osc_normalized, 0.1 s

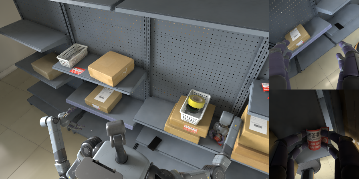R 718 -461 24, 0 0 -100, -34 -94 0, 42, tips 22 -32 175, 22 29 175, -22 31 175, -22 -31 176. L 297 598 175, 76 -21 -61, -51 -77 -37, 151, tips 22 88 176, 22 -88 176, -22 -88 176, -22 88 176. Camera -336 -337 1423, 63 37 -69, 47 -88 -5

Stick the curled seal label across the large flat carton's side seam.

[0.000, 0.000, 0.007, 0.000, 0.000, 0.000, 0.66, 0.000, 0.007, 0.000, 0.000, -0.007, 0.000, 0.000, -0.010, 0.000, 0.000, 0.007, -0.003, 0.000, 0.000, 0.000, 0.000, 0.000, 0.000, -1.00, 0.000, 0.000, 0.000, 0.000, 0.000, 0.000, 0.000, 0.000, 0.000, 0.000, 0.000, 0.000]
